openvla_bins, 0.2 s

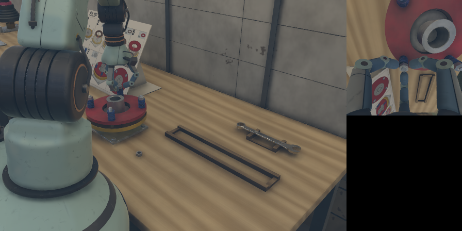R -179 -91 1077, 1 88 48, -97 12 -21, 24, tips 0 -20 132, 17 10 133, -17 10 133. Base. Camera 544, 0 -88 -48

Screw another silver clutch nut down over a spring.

128 128 128 128 51 86 39 128 130 128 126 127 128 130 127 128 128 128 128
